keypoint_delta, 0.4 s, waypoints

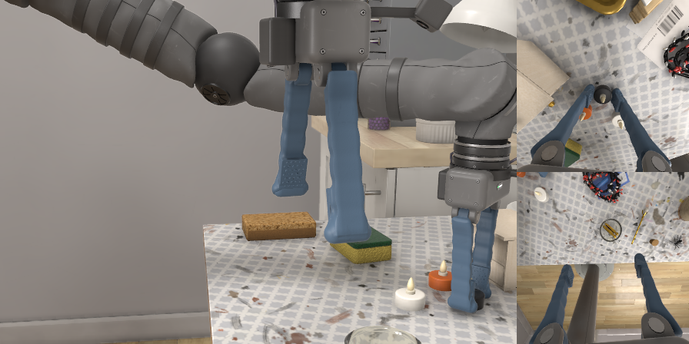R 48 131 477, 0 100 0, 25 0 -97, 124. L 264 303 683, 0 100 0, -63 0 -78, 35. Camera 321, 0 21 98, 100 0 0

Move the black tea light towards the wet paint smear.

R500500500 L498478500503500503497500497
